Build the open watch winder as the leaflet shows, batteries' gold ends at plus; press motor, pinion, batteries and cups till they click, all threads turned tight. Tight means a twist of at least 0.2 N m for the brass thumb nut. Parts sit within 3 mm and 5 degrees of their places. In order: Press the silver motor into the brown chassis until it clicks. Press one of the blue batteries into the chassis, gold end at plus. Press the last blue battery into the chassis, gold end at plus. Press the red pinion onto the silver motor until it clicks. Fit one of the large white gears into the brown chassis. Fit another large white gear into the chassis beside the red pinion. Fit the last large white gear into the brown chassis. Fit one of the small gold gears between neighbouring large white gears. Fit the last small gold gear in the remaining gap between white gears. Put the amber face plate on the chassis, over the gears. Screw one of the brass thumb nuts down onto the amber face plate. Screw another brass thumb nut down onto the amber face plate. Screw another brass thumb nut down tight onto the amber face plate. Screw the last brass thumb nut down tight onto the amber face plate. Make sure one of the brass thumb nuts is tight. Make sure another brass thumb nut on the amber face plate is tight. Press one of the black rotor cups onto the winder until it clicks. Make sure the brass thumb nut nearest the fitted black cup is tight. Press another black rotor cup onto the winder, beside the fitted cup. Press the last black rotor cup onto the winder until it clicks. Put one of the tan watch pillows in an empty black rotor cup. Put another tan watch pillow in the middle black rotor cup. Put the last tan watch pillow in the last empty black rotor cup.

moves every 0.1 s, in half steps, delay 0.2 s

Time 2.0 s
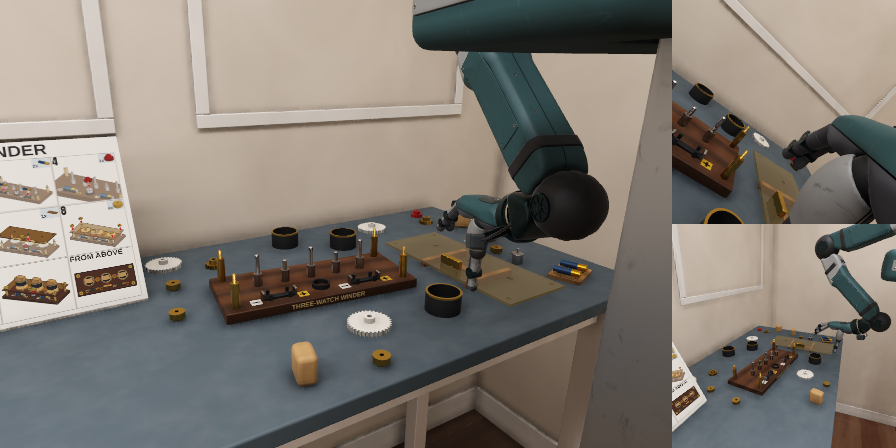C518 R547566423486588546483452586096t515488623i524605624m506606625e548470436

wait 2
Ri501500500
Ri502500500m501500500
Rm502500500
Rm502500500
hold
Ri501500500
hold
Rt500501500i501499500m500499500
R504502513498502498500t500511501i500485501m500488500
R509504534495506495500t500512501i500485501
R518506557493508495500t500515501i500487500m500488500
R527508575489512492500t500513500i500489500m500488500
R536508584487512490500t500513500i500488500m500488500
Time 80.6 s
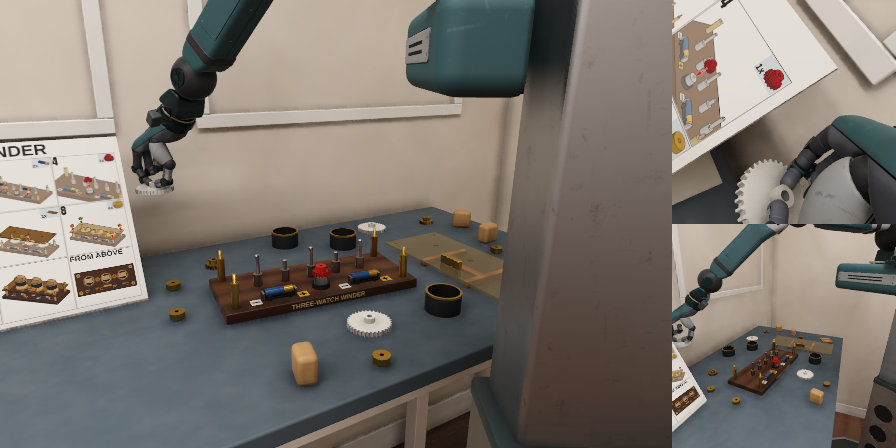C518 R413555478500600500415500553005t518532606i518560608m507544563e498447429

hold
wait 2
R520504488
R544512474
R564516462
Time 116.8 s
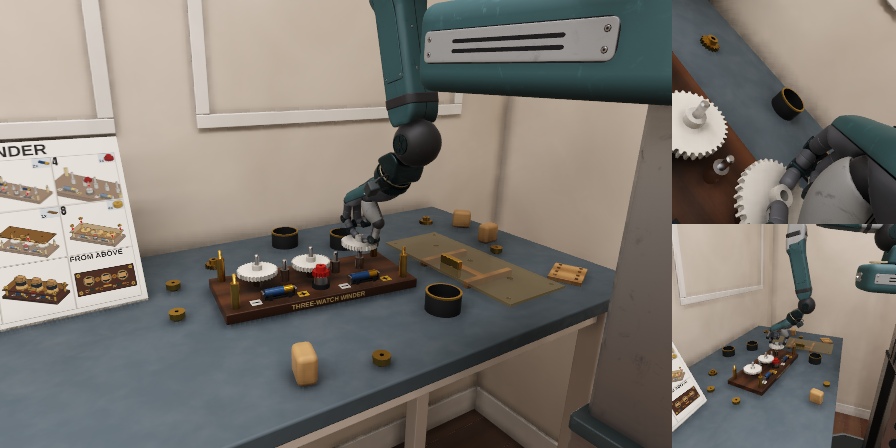C518 R512578466499600506441495581005t518532607i518560608m507544566e524440454

R500510500
R500510500
R503510499
R503510499
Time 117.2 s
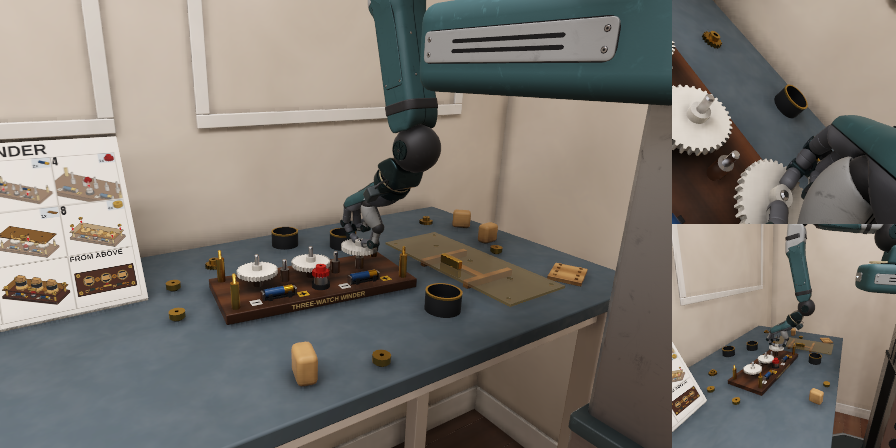C518 R512580466499600506441495581005t518532606i518560608m507544566e524442454

R500510500
R500510500
R500510500t499502499
R501510498m500500499
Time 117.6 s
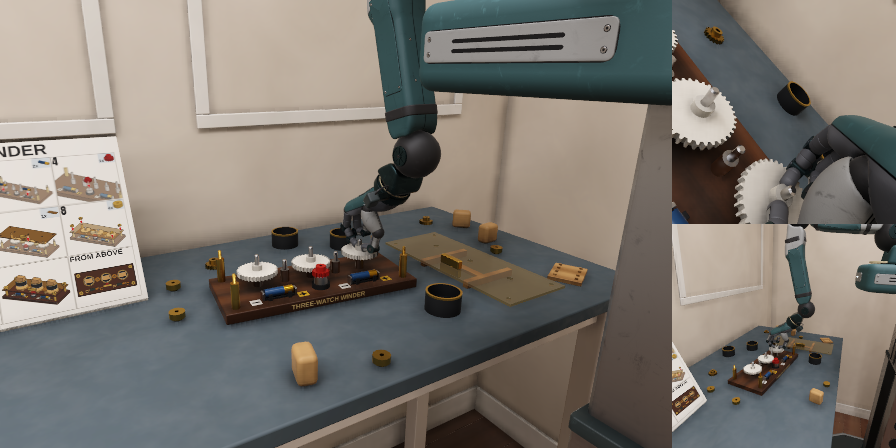C518 R512583466499600506441495581005t518532606i518560608m507544566e523445455

Rt499501499
hold
R500500500
hold
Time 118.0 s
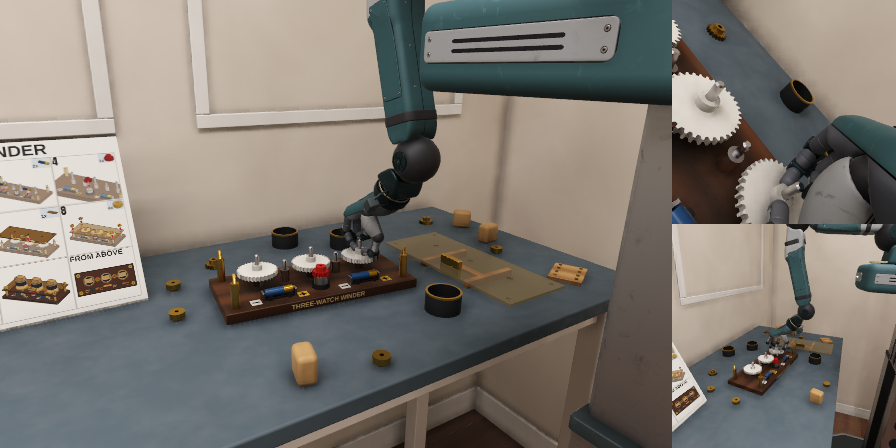C518 R512584466499600506441495581005t517532606i518560608m507544565e523446455

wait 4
Ri500497499
Ri500499500
Rt500498500i500502500
R502500501t500495502i500504500
Rt499493502i499507500m500500501
Rt500494501i499507499m500500505
Ri500504499m500500506
Rt500497499i500501499m500500506
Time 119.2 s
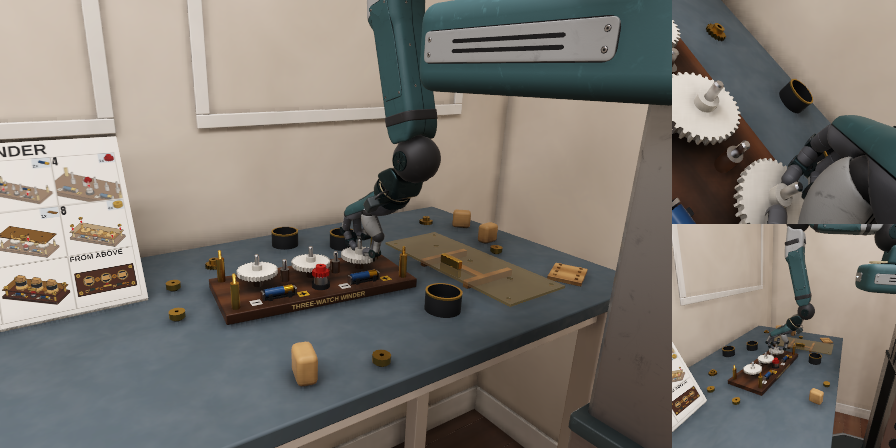C518 R512584466499600506441495581013t517527607i517567608m507544567e523446455

Ri500499500m500500504
Rm499500503
hold
Rt500501500
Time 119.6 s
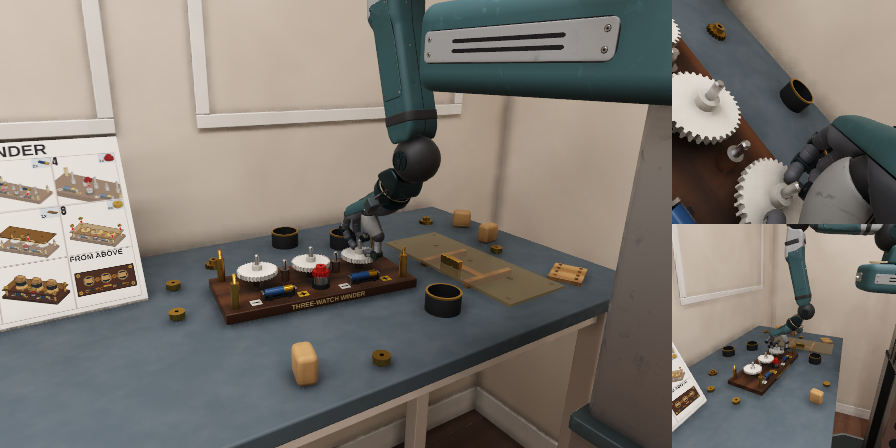C518 R512584466500600506441495581016t517524606i517568608m506544573e523446455

hold
R500490500t500500501
R497468501t500502500i500497499m500500499
R487452505500498500500t500504499i501495498m501500497
R461448518500494500500t500502500i500499500m500500501
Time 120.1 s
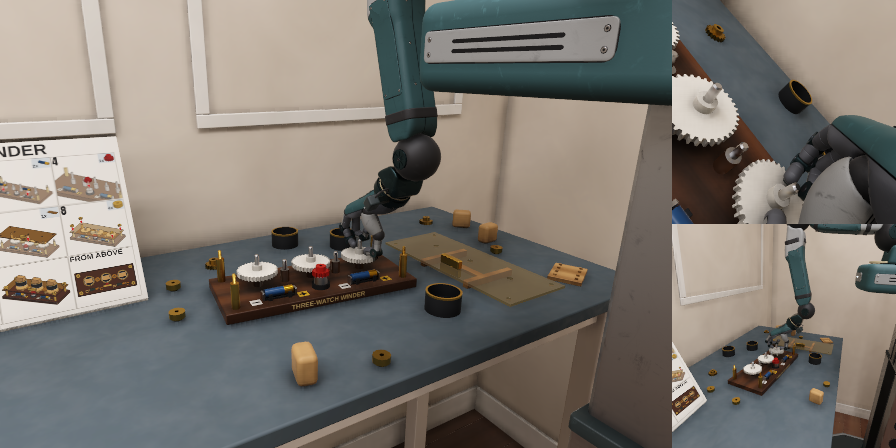C518 R512581466499600506441495581015t517525606i517567607m506544574e524443455

R435458528500490500500i500501501
R415478535500488500500m500500502
R404494534498488499500
R397498531498488499500
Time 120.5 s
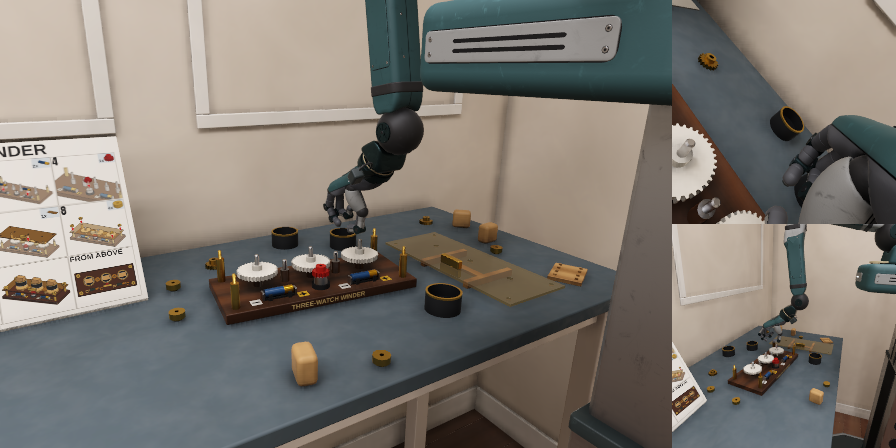C518 R500573472499600506436495577012t517527606i518566608m506543574e521433450

R394498527497488501500
R394498523497488501500
R393498519498488499500
R395500515498488499500
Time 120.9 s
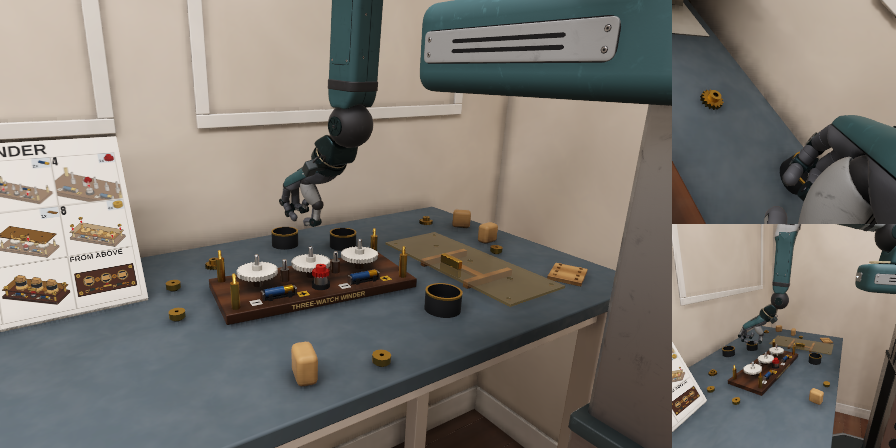C518 R477573478499600504429496571013t517527606i518566608m506543574e514435444

R394500512497490501500
R394498508497490501500
R398506503498490499500
R413526499498492499500
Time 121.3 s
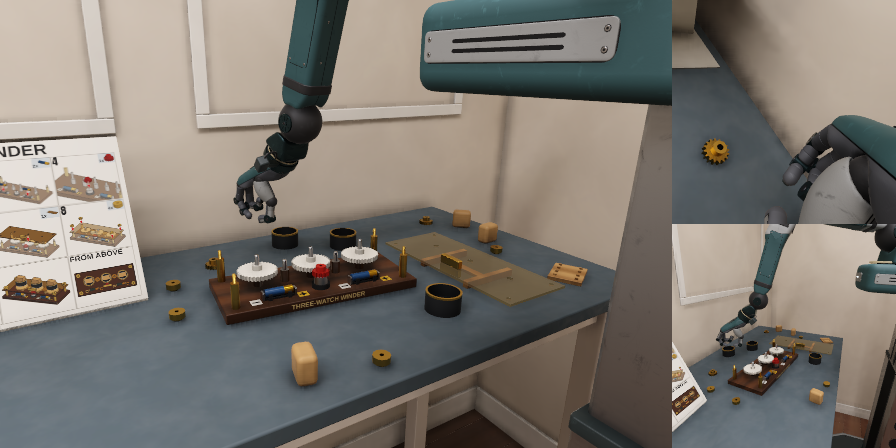C518 R454572481499600502424498565013t517527606i518566608m506543574e507440440

R437542499497496501500
R468548499499498502500
R489542500
R500522500
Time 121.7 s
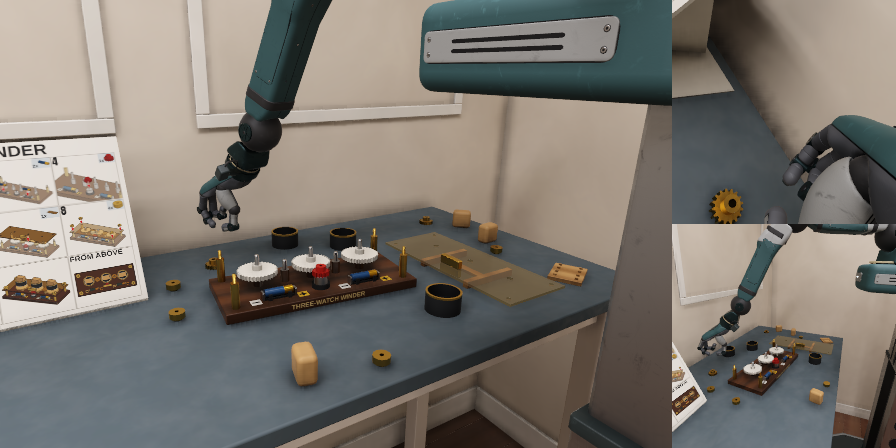C518 R441580481500600500421500562013t517527606i518566608m506543574e503453437

hold
R501500498500500500500
hold
hold
R496514494500498500500
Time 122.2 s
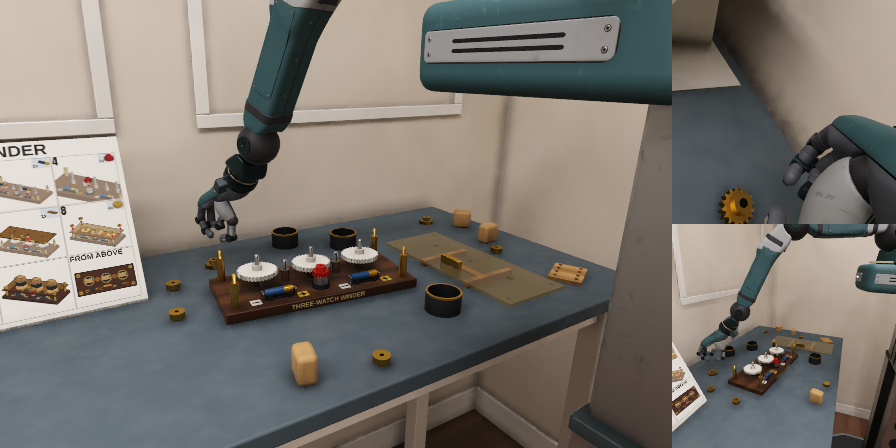C518 R440583481500600500421500561013t517527606i518566608m506543574e503456437

R490530489
R490542489500498500500
R493544490500498500500
R498536495
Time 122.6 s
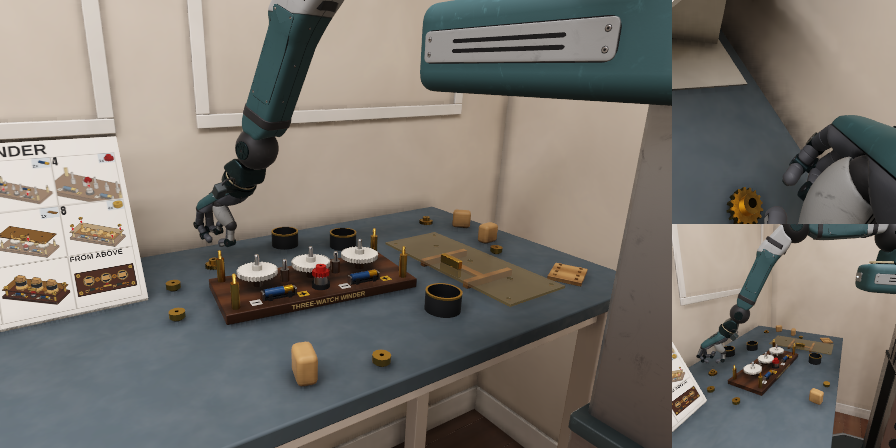C518 R439587479500600500420500561013t517527606i518566608m506543574e502462436

R499526497
R500514500
hold
hold
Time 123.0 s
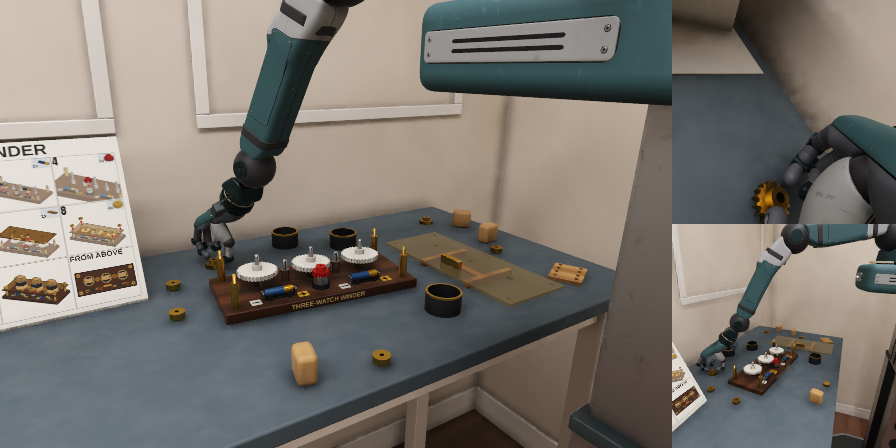C518 R438594478500600500420500560013t517527606i518566608m506543574e502468435

hold
Rt500505500i500495500
hold
Ri501495500
Ri501495500
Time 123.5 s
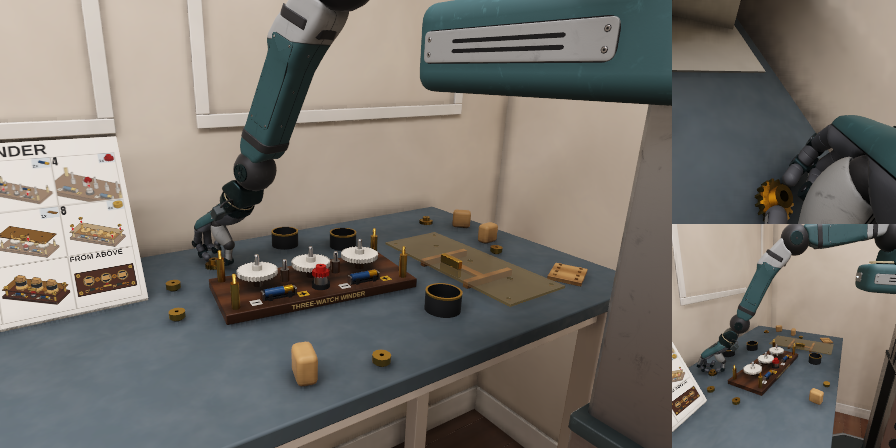C518 R438595478500600500420500560008t517530607i518563608m506543574e502468435

Ri501495500
Rt501498499i500499499
Rt501501498i500498498m500500498
Rt501504497i501496497m500500497
